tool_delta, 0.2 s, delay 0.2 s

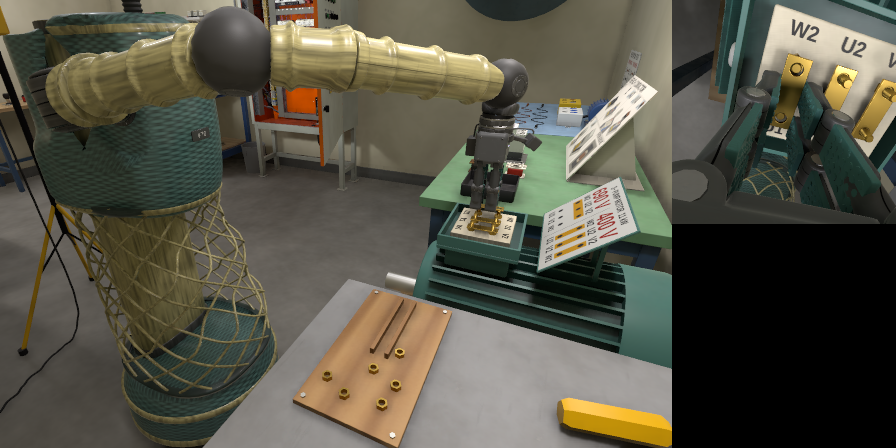R 305 323 750, 0 100 -1, -47 -1 -88, 17. Base. Camera 420, -1 44 90, 100 3 0

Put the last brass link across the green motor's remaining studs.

R500500502500500500490
